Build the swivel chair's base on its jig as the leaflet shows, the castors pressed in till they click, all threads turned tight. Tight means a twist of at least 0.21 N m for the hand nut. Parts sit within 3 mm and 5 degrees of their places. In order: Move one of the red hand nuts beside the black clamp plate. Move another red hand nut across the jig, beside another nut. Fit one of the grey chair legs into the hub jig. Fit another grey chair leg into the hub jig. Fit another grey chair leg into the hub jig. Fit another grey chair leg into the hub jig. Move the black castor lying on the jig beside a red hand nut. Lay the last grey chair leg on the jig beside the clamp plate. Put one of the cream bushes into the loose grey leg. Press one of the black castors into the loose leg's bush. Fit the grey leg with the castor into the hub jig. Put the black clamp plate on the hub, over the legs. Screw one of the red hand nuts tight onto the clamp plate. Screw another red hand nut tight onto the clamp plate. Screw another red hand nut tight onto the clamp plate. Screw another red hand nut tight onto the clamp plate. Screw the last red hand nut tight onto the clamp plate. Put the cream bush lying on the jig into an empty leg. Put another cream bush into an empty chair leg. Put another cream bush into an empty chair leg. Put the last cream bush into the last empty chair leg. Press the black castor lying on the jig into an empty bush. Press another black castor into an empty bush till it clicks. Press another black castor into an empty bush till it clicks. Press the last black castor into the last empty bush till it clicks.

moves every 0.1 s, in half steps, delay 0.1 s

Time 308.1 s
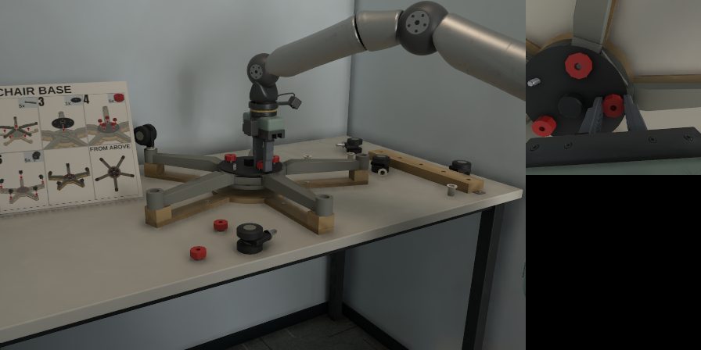C518 R502591542500600500538500408029e577507498

R498500499500604500500
R498500499498604499500
R498500499498604499500
R498500499500606500500
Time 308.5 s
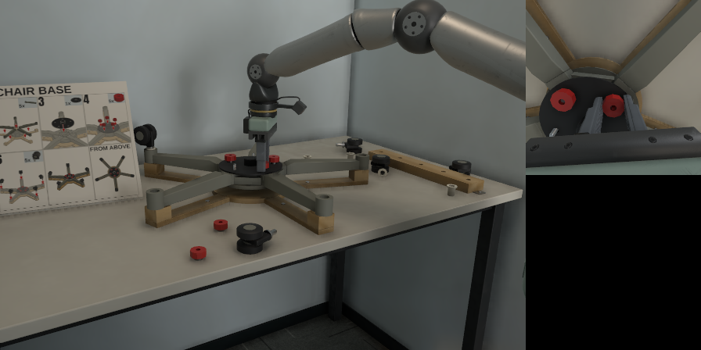C518 R502591542500600500460500408029e575507495

R498500499500606500500
R498500499498604499500
R498498499500604500500
R498498499500604500500
